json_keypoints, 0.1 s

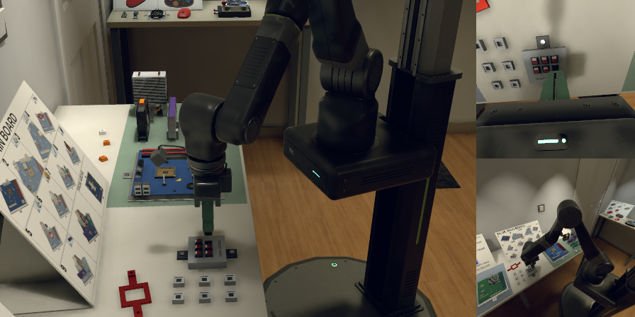R 510 229 61, 0 0 -100, -33 -94 0, 3. Base. Camera 829 1122 705, -35 -81 -47, -92 39 0
{"arm": {"points": [510.3, 229.8, 181.1, 513.8, 240.1, 61.1, 506.2, 218.7, 61.2]}, "base": [0.0, 0.0, 0.000]}

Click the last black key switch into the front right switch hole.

{"arm": {"points": [510.5, 229.9, 177.3, 513.5, 238.8, 57.2, 506.8, 220.0, 57.3]}, "base": [0.0, -0.1, 0.000]}
